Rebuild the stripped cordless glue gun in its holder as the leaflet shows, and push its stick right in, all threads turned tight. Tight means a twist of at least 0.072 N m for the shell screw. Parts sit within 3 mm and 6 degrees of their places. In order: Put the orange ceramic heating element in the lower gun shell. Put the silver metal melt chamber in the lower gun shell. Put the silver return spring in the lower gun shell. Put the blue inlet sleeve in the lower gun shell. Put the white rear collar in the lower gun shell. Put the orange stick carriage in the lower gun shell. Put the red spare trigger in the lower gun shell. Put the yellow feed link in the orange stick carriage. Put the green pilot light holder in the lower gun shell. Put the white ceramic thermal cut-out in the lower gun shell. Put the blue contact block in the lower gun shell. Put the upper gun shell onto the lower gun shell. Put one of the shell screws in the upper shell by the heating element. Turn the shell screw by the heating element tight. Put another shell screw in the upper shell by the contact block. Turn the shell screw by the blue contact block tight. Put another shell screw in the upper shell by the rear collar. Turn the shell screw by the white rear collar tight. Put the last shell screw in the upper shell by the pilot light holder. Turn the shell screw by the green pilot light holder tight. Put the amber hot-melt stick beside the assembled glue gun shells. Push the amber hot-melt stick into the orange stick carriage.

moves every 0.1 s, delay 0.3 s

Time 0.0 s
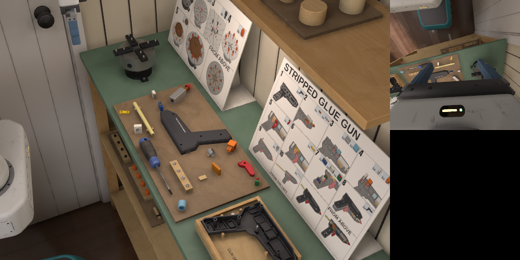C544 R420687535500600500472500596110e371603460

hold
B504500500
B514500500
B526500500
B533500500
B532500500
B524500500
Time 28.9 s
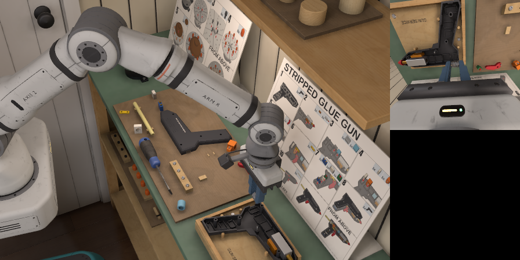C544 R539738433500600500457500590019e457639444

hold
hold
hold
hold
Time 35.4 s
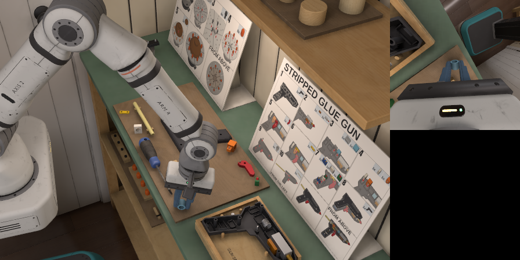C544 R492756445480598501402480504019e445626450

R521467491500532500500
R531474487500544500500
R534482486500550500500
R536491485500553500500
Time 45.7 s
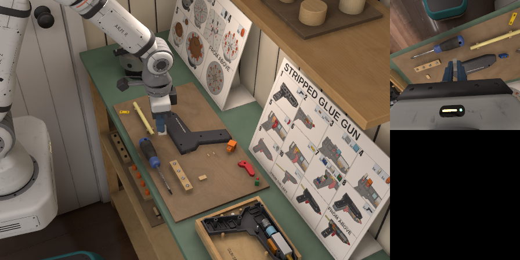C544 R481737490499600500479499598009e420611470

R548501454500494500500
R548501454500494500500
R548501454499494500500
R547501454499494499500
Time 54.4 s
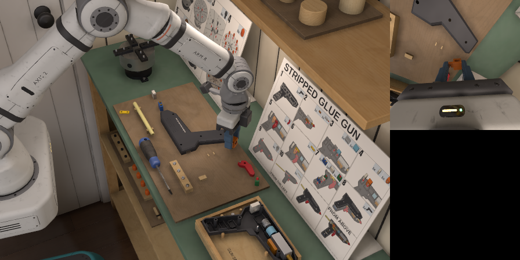C544 R525746492501600500549500587032e451633474

R512496438499518500500
R512499438499518500500
R513500438499518500500
R513500438500518500500
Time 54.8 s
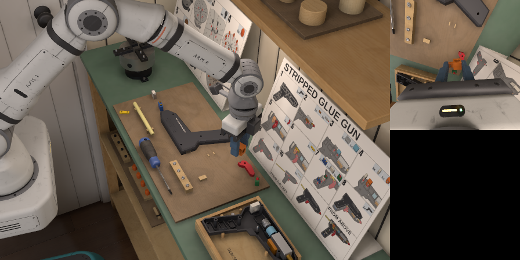C544 R531739467500600500569500572031e451631463

R512500439500517500500
R511501443500516499500
R510504455499513499500
R506508469499509500500
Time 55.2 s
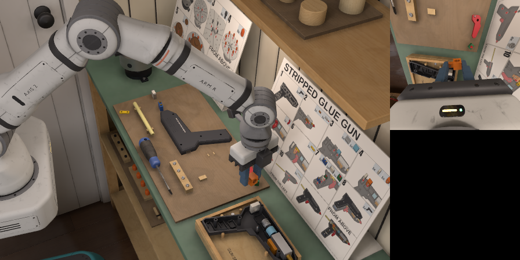C544 R535739446499600500583500556031e454635451

R503507485499505500500
R501503494
hold
hold
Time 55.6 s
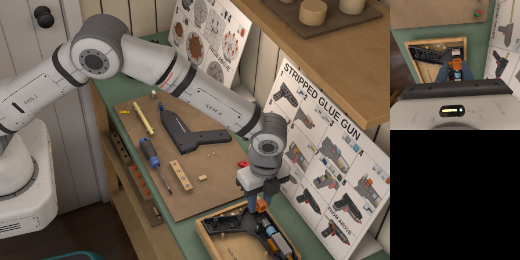C544 R538741432500600500590500544031e457639445

hold
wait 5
R500509500
R500518500501500500500
R499520500
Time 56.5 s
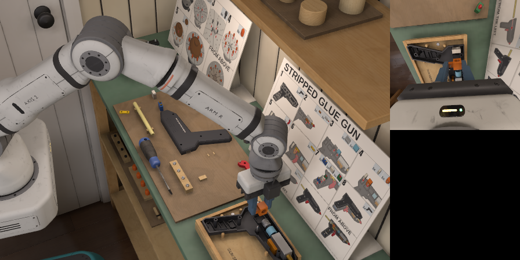C544 R538741431500600499590500543031e457639444

R499514500
R499507500
hold
hold
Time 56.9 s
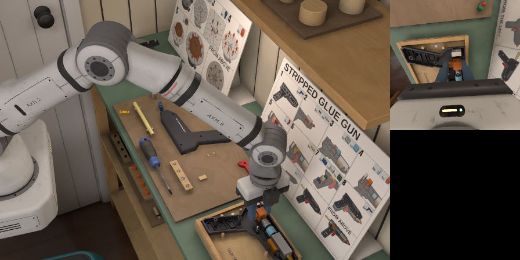C544 R538748431500600500590500543031e459641444

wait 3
R500499500500500500510
R500499500500500500505
hold
hold
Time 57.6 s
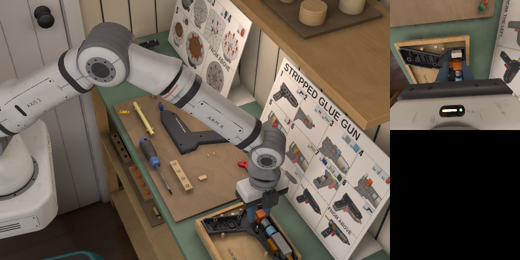C544 R538748431500600500590500543031e459642444

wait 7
R500488502
R500477504500500500496
R500476507
R499487511
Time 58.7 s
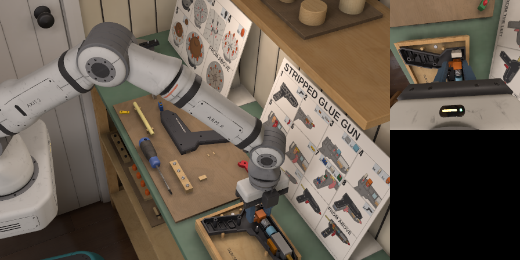C544 R538748431500600500590500543036e459641444

R499495524
R498497540500501500500
R497498556500502500500
R497501565
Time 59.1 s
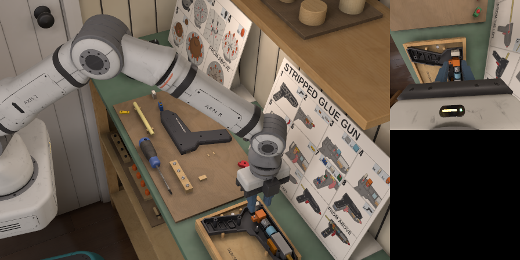C544 R538741437500600500590500543032e456638447

R497511566500502500500
R498520562
R498525548
R499522533500501500500
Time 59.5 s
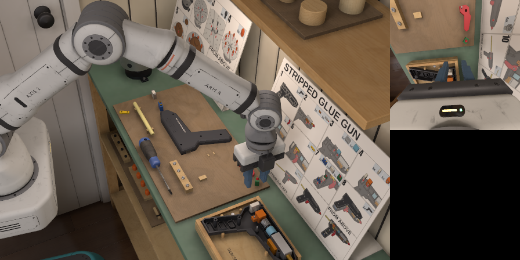C544 R537741458500600500591500542032e456636459

R498514517
hold
hold
hold
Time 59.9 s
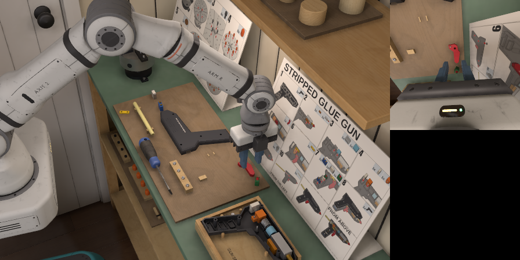C544 R536750476500600499592500540032e459640466

hold
hold
hold
hold
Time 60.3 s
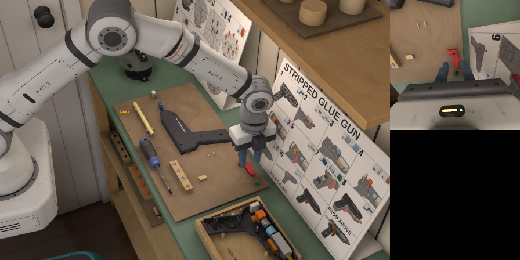C544 R536750476500600500592500540032e459640466

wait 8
R501508501
R502516502501499500500
R502518502
R501514500
R500507500
R500503500
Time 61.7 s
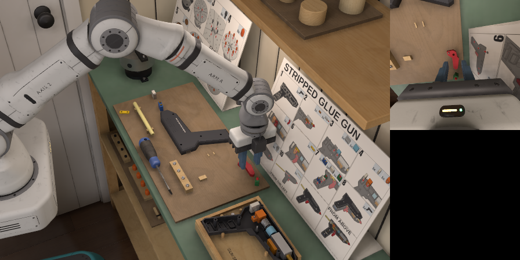C544 R537754477500600500591500541032e461643467

hold
hold
hold
R499499500500500500468
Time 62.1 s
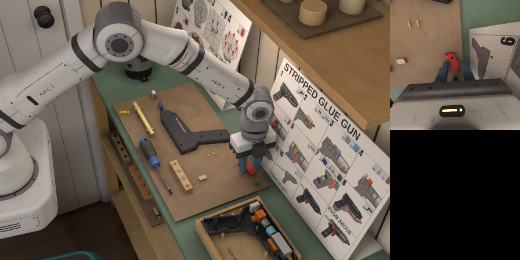C544 R537757477500600501591500541032e462644467

hold
hold
R500500500
hold
hold
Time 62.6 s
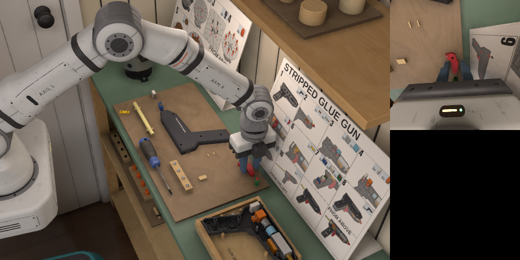C544 R537757477500600501591500541018e461644467

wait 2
R500487498500501500500
R500474495500504500500
R499463484500513500500
R497464472500524501500
R497473457500537501500
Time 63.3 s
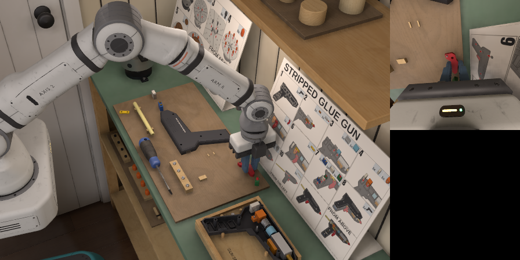C544 R537754476500600501592500540016e460642466

R496484447500546500500
R495494441499551500500
R495498440499551500500
R495500440499552501500
